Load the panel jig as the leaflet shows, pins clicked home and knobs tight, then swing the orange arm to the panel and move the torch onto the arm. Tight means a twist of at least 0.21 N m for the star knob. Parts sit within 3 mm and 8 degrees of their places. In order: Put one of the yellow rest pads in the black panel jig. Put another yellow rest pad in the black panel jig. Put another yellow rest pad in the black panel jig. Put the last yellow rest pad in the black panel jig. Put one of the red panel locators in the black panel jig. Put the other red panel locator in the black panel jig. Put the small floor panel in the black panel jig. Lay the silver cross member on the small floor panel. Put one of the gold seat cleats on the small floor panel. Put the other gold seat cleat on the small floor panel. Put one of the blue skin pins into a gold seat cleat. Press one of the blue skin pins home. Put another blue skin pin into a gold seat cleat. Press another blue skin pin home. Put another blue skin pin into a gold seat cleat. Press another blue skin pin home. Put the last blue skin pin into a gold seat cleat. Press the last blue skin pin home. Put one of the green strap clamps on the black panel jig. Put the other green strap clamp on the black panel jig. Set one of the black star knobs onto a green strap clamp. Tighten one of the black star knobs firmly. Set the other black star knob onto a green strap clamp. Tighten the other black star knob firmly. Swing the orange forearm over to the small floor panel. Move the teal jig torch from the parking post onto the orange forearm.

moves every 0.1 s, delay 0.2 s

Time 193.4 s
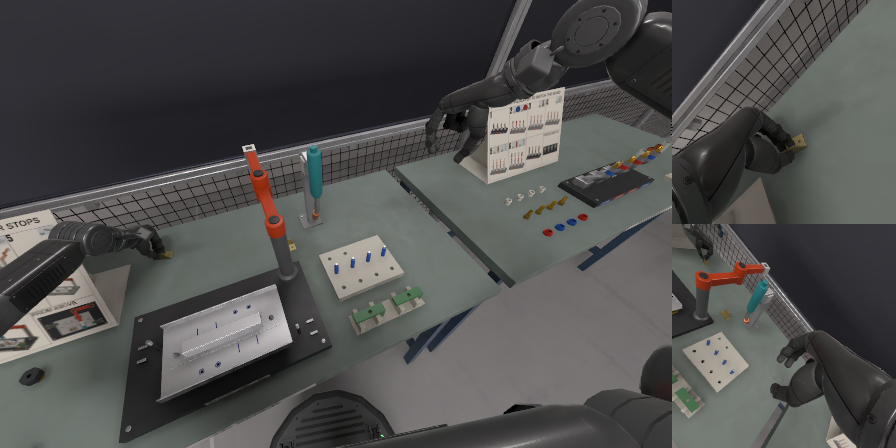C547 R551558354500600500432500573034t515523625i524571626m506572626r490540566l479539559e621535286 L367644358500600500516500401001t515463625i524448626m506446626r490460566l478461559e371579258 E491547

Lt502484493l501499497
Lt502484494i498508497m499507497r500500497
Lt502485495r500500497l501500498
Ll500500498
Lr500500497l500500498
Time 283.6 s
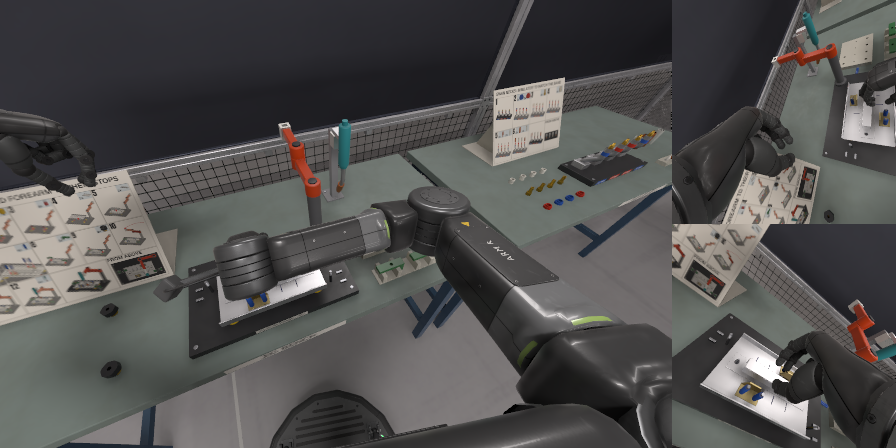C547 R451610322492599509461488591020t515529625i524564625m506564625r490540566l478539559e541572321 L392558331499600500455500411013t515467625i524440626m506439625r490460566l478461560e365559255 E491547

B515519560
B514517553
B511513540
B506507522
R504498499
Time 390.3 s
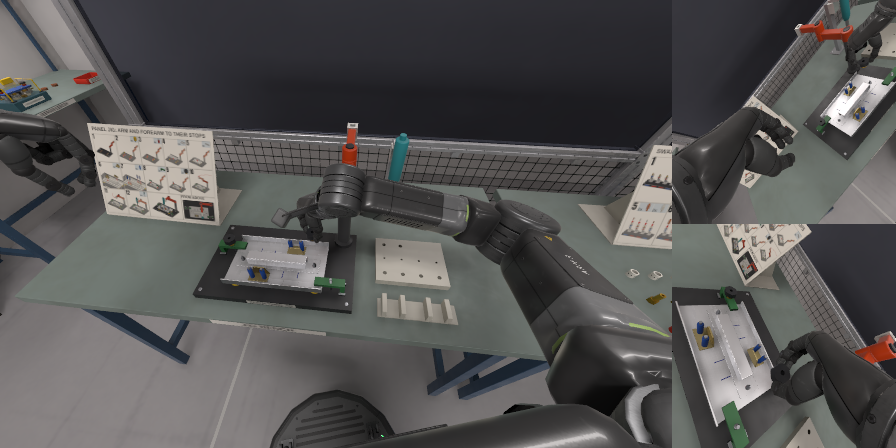C547 R484609348500600500450500587023t515527625i524565626m507565626r490543556l478542551e574577318 L392559331500600500455500411013t515467625i524440626m506439625r490460566l478461560e364559253 E491547

R512509482500475501500
R517512477500467501500
R518513475500463501500
R517514475500462501500
R516515475500463502500
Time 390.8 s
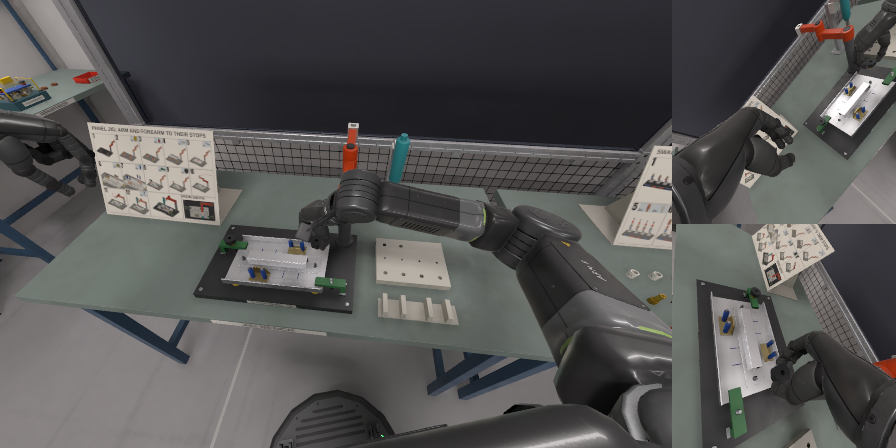C547 R487612342500600500428500569023t515527625i524565626m507565626r490543556l478542551e583578314 L392559331500600500455500411013t515467625i524440626m506439625r490460566l478461560e365559253 E491547

R513517478499467502500
R511519483499473501500
R508520490499484500500
R504518494
R502511498e500502499
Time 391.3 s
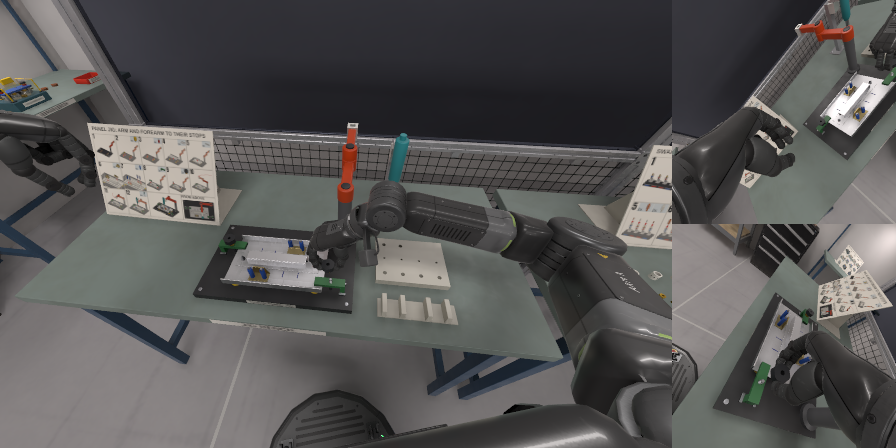C547 R494621331498600499401498517023t515527625i524565626m507565626r490543556l478542551e594578308 L392559331500600500455500411013t515467625i524440626m506439625r490460566l478461560e365559253 E491547

hold
hold
hold
hold
R502500499501500501500
R502501499501500502500
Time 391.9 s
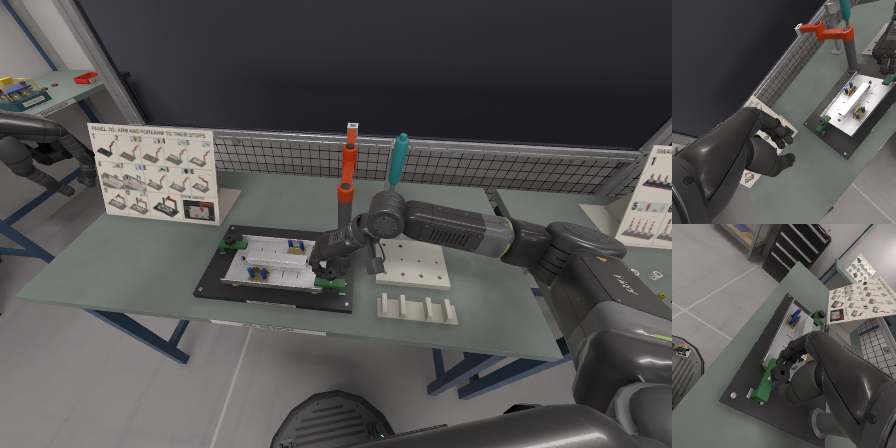C547 R495626330498600498401499511023t515527625i524565626m507565626r490543556l478542551e594579308 L392559331500600500455500410013t515467625i524440626m506439625r490460566l478461560e365559253 E491547

R502502499501500502500
R501502499
R501503499
R501504499
R501504499
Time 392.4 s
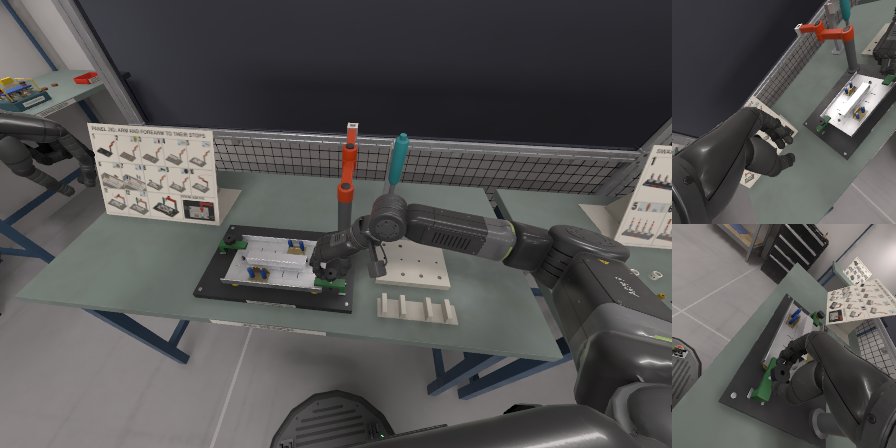C547 R495627330496600499401496511023t515527625i524565626m507565626r490543556l478542551e595580307 L392559331500600500455500411013t515467625i524440626m506439625r490460566l478461560e365559253 E491547

R501504499
R501504499i499489496m499489496
R502504499
R501503499
hold
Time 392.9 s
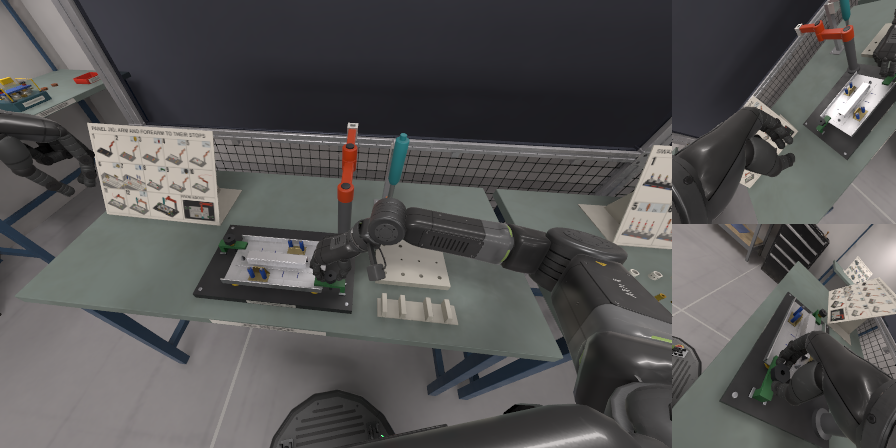C547 R495630330496600500401497511023t515527625i524565625m506565626r490543556l478542551e595581306 L392559331500600500455500411013t515467625i524440626m506439625r490460566l478461560e365559253 E491547

hold
R501499500
hold
hold
hold
hold
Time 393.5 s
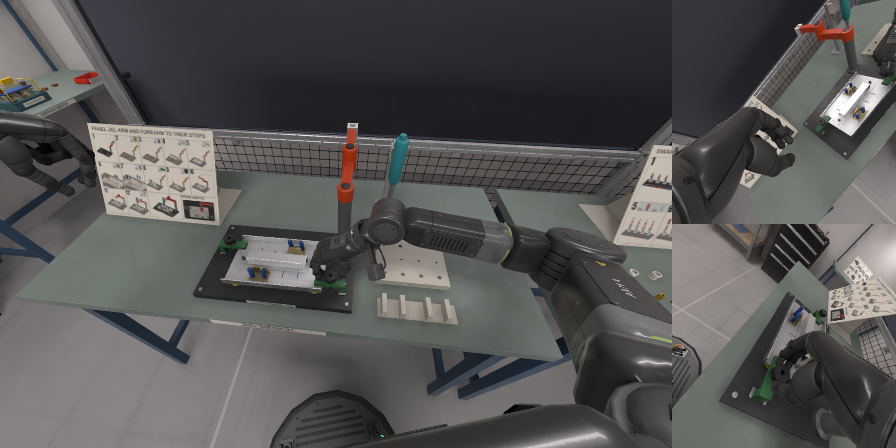C547 R495630330497600499401497511023t515527625i525565625m506565626r490543556l478542551e595581306 L392559331500600500455500410013t515467625i524440626m506439625r490460566l478461560e365559253 E491547

hold
R501500499499517500500t502527491i497487496m499487495
R502500499499534500500t504536485i497482494m499482492
R502500499499544500500
R501500499499546500500t505536485i497481493m500481492
R501500500499548500500
R501500500499548500500
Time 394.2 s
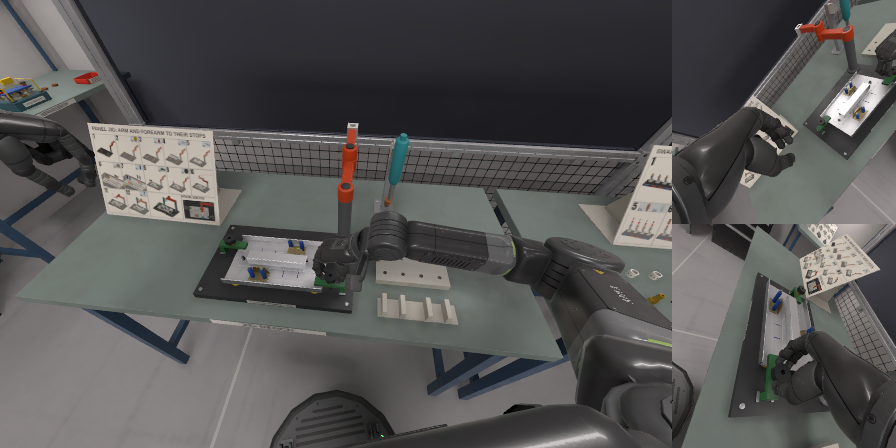C547 R495630330497600499416498554022t515528624i525565625m506565626r490543556l478542551e596585304 L392559331500600500455500411013t515467625i524440626m506439625r490460566l478461560e365559253 E491547

R501500500499547500500
R501500500498545500500t504530489i497485495m498484494
R501499499499531500500t501512497i499494498m499494498
Rt500499500i500501500m500501500
Ri500501500m501501500
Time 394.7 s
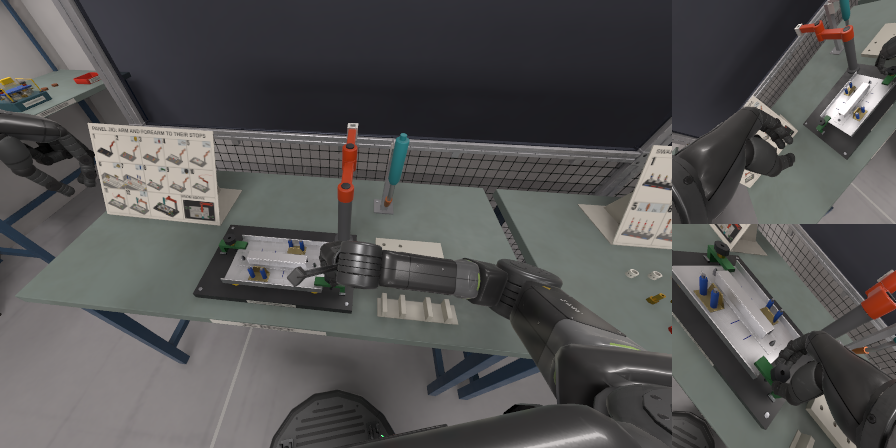C547 R495630330496600499480500598023t515527625i525564625m506565626r490543556l478542551e582599303 L392559331500600500455500410013t515467625i524440626m506439625r490460566l478461560e365559253 E491547

Rt500499500i500502500m501502500
Rt500499500i500502500m500502500
Rt500496500i500505500m500506500r500500501l500500501
Rt500491499i499510500m500510499r500498503l500498504
Rt500493500i499508500m500508499l500499503
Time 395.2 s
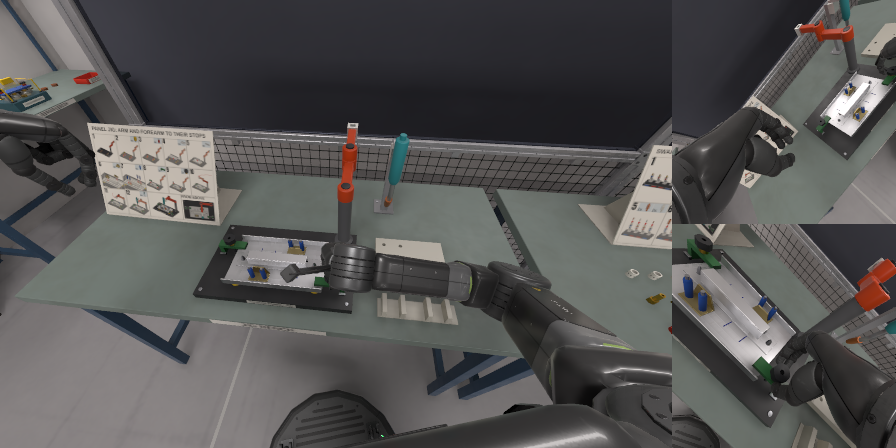C547 R495630330496600500485500599029t515524625i525568625m507568626r490543556l478542551e578600303 L392559331500600500455500411013t515467625i524440626m506439625r490460566l478461560e365559253 E491547

Rr500498506l501498505
Rm499501500r500499505l501500503
Rt501500500r500500504l500501503
R501499500t501501500m500499500r500500502l500500502
R500500504m500499500r500500502
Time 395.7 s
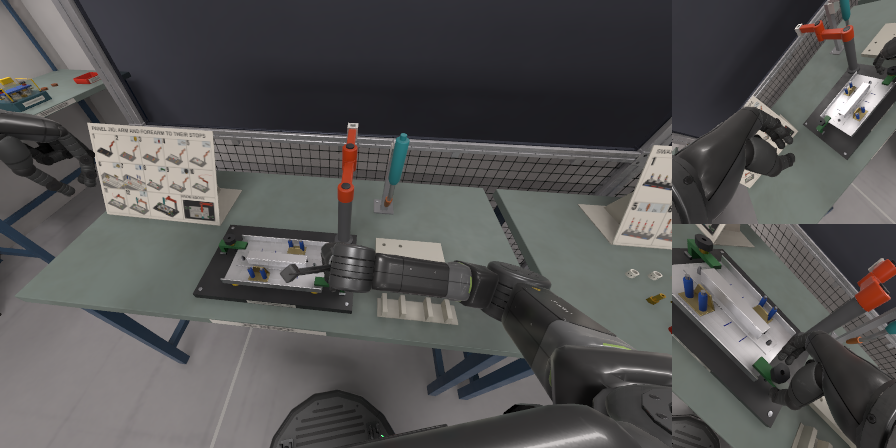C547 R495630330496600500485500599045t514516625i524576625m506577625r490540563l478540557e578600303 L392559331500600500455500411013t515467625i524440626m506439625r490460566l478461560e365559253 E491547

R499499509r500500502
R495499510l501500501
R491499507r500500501l501500501
R489499509
R491499513t501505499l500499501e490495507
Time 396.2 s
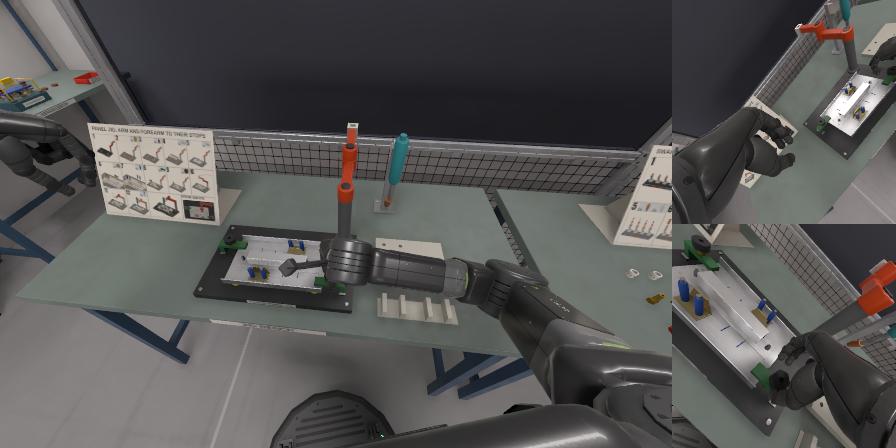C547 R493630333496600499485500599048t514514625i524576625m506576625r490541566l479540559e577600304 L392559331500600500455500411013t515467625i524440626m506439625r490460566l478461560e365559253 E491547

R496499517t501507499
R502499518t499511499
R509499517t497512499
R514499514t493512499
R517500506t491507499
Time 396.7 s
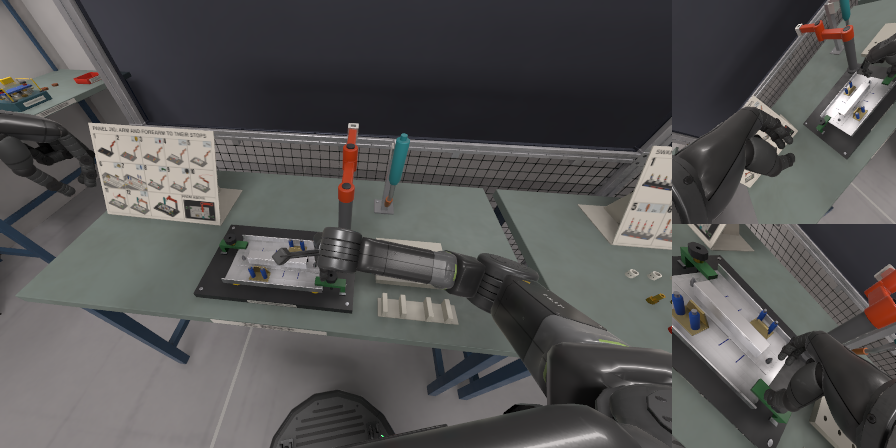C547 R490630339496600499485500599048t521513624i524576625m506576625r490540566l478539560e574599307 L392559331500600500455500410013t515467625i524440626m506439625r490460566l478461560e365559253 E491547

R518501498t491502500
R515501489t493498500
R510499485t497496501
R504499482t499493501
R500499483t501493501
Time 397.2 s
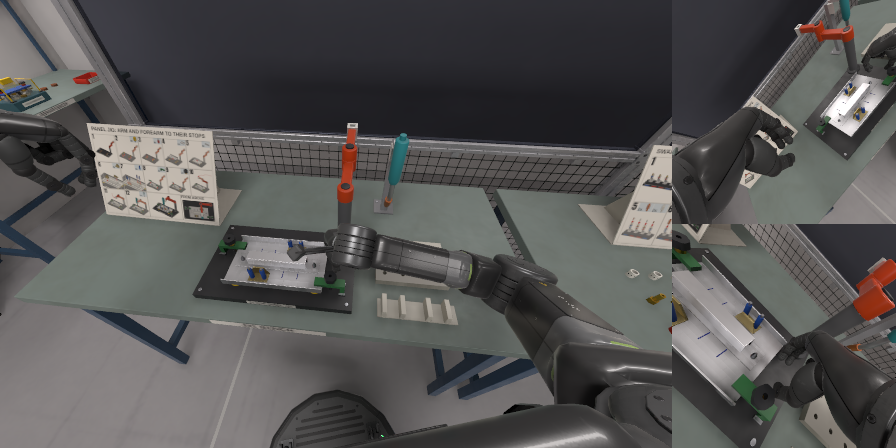C547 R497630340496600500485500599036t511525623i524576625m506576625r490540566l478539560e579597304 L392559331500600500455500411013t515467625i524440626m506439625r490460566l478461560e364559253 E491547

R495500484t503492501
R490500487t505492501
R487500493t508494501
R485499500t509497500
R487499508t508500500e486497508
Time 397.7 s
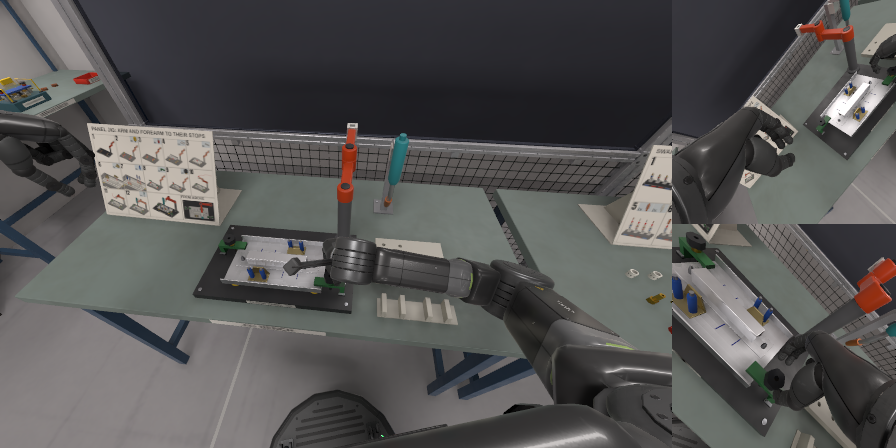C547 R495630333496600500485500599046t509516624i524576625m506576625r490540566l478539560e579600303 L392559331500600500455500410013t515467625i524440626m506439625r490460566l478461560e364559253 E491547

R491499513t504502500
R498499517t502505500
R503499517t500506500
R508499515t497508500
R513499512t494510500
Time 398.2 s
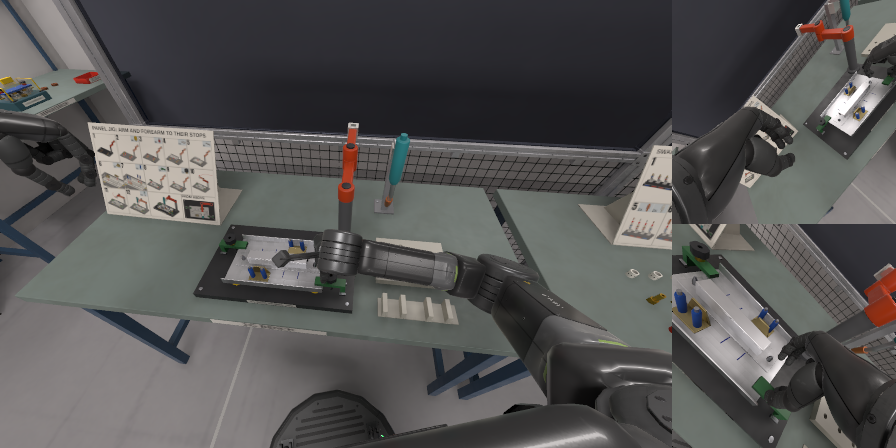C547 R490630338496600499485500599051t521510625i524576625m506576625r490540566l478539560e574599306 L392559331500600500455500411013t515467625i524440626m506439625r490460566l478461560e365559253 E491547

R517500506t492508499
R518501498t490503499
R516501490t489498500
R512501484t490494501
R506501480t493491501
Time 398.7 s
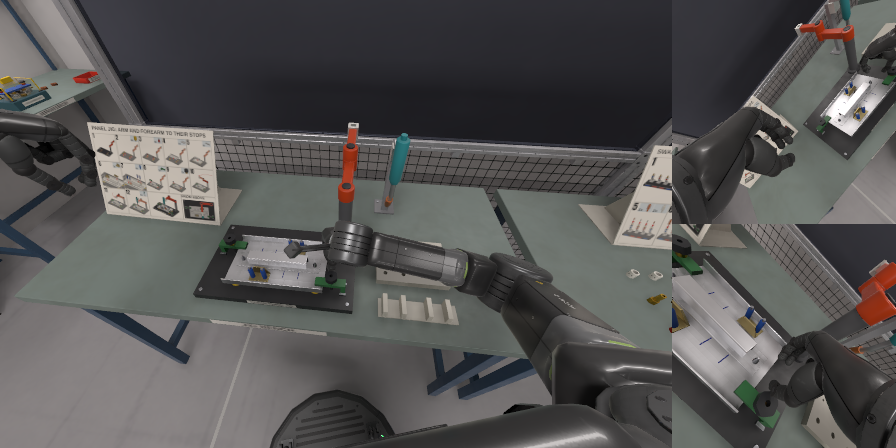C547 R496630341496600500486500599035t518526623i524576625m506576625r490540566l478539560e578597305 L393559331500600500455500411013t515467625i524440626m506439625r490460566l478461560e365559253 E491547

R500501480t498490501
R494500483t501490501
R490500487t504491501
R487500493t506494501
R486499499t508497501
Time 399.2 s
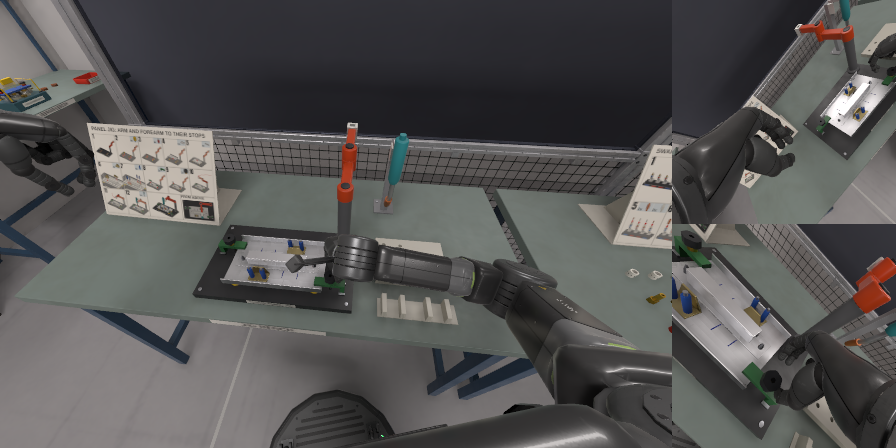C547 R496630334496600500485499599044t507517624i524576625m506576625r490540566l478539560e580599303 L392559331500600500455500410013t515467625i524440626m506439625r490460566l478461560e364559253 E491547

R489499507t506500500e487497507
R492499512t505503500
R498499516t503505500
R502499517t501509500
R508499516t499511499
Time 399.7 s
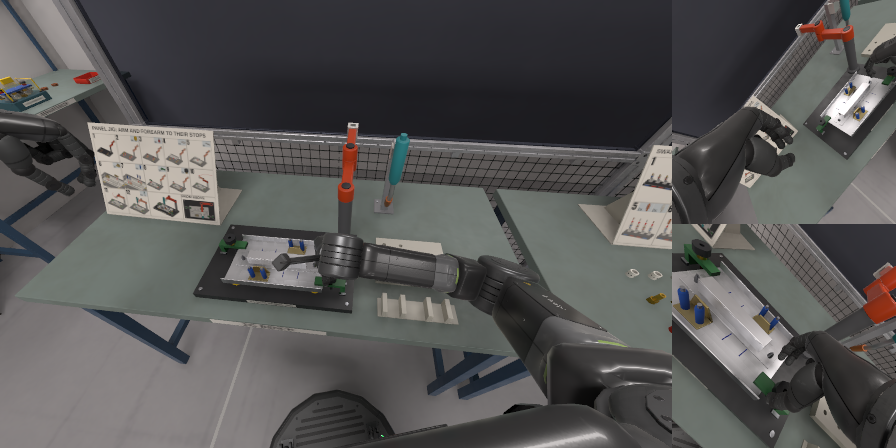C547 R490630336496600499485500599053t517508625i524576625m506576625r490540566l478539560e574599306 L392559331500600500455500411013t515467625i524440626m506439625r490460566l478461560e365559253 E491547

R513499512t495512499
R517500506t492510499
R518501498t490504500
R516501490t490499500
R512501484t492495500
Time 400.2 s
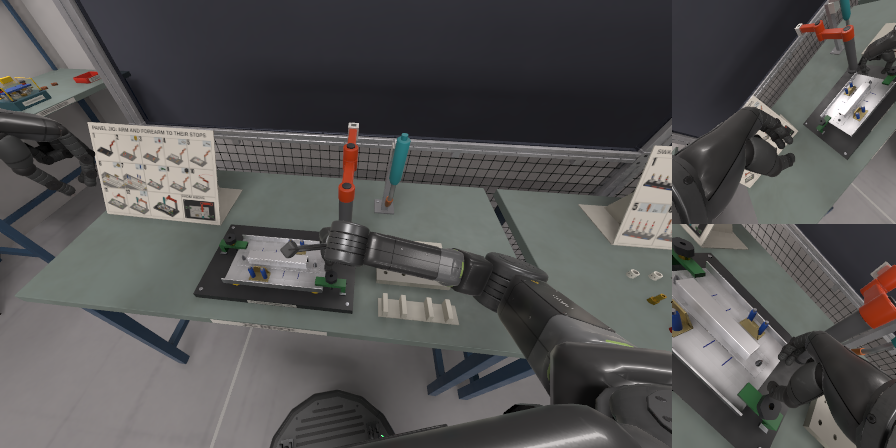C547 R494630342496600500486500599037t520524623i524576625m506576625r490540566l478539560e577598306 L393559331500600500455500411013t515467625i524440626m506439625r490460566l478461560e365559253 E491547

R506501481t495492501
R500501480t498489501
R495500482t501489502
R491500486t503490501
R487500493t506493501e486501504
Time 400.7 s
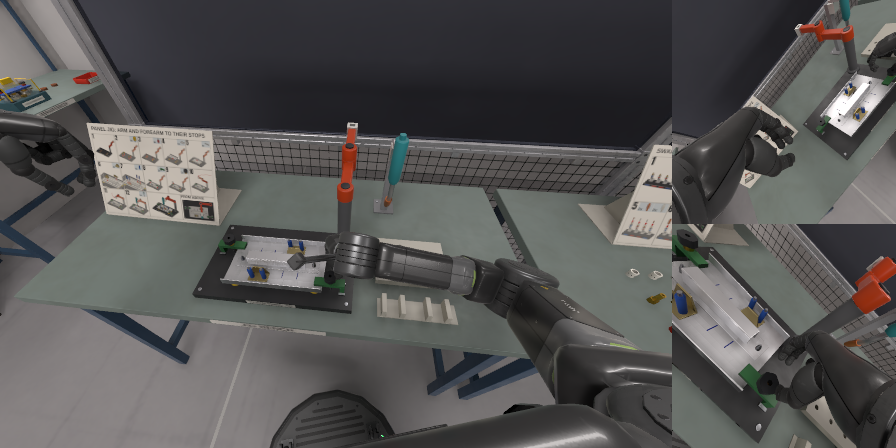C547 R497630335496600500485499599040t508521623i524576625m506576625r490540566l478539560e580599303 L392559331500600500455500410013t515467625i524440626m506439625r490460566l478461560e364559253 E491547

R486500500t508496501
R489499508t506500500
R492499512t506503500
R497499516t504506500
R502499517t501509500
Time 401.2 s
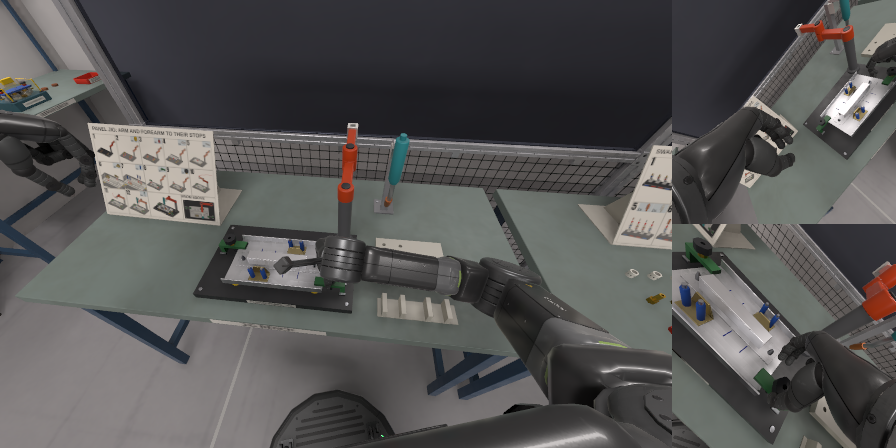C547 R491630335496600500485500599052t515509625i524576625m506576625r490540566l478539560e575600305 L392559331500600500455500410013t515467625i524440626m506439625r490460566l478461560e365559253 E491547

R508499516t499511500
R513499512t495512499
R517500505t492510499
R518501498t490504499
R516501490t490499500
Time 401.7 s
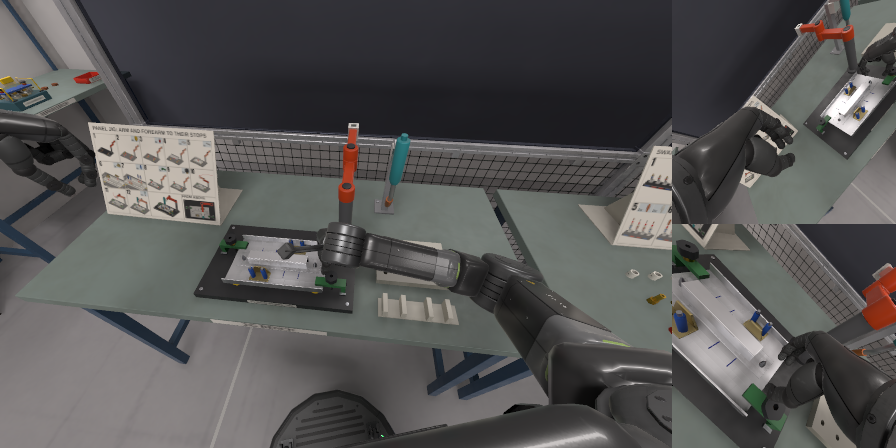C547 R493630342496600500486500599040t523521624i524576625m506576625r490540566l478539560e576598306 L393559331500600500455500411013t515467625i524440626m506439625r490460566l478461560e365559253 E491547

R512501485t492495500
R507501487t494492501
R503501492t498490501
Rt501489502
Rt503490501
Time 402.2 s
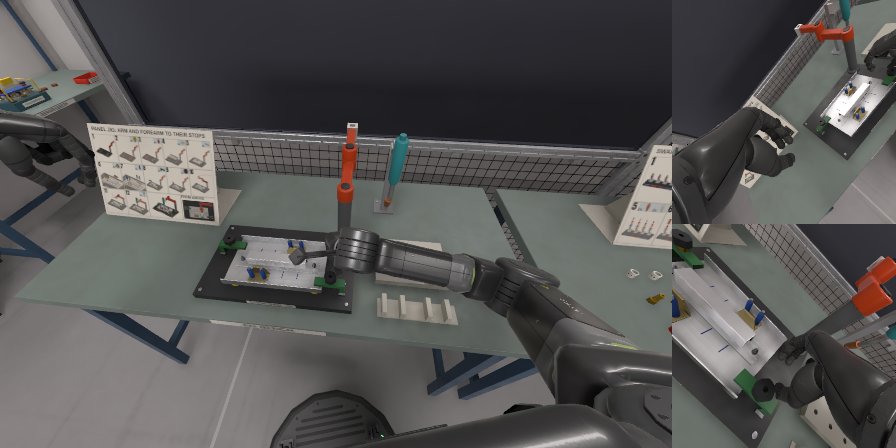C547 R497630339496600500485499599037t510524623i524576625m506576625r490540566l478539560e580598303 L392559331500600500455500411013t515467625i524440626m506439625r490460566l478461560e364559253 E491547

R501500497t504491501
Rt506493501
R500500493t506494501
R499500486t507496501e498501500
R495500483t507498501e495502501
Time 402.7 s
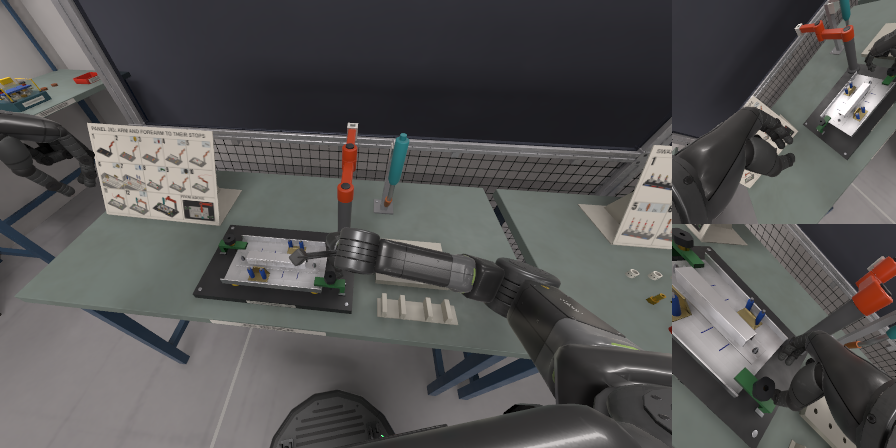C547 R498630338496600500485500599046t511515624i524576625m506576625r490540566l478539560e581598303 L392559331500600500455500410013t515467625i524440626m506439625r490460566l478461560e365559253 E491547

R491500485t508499500
R488499491t507501500
R487499497t506503500
R489499505t501504500
R491500511t497504500
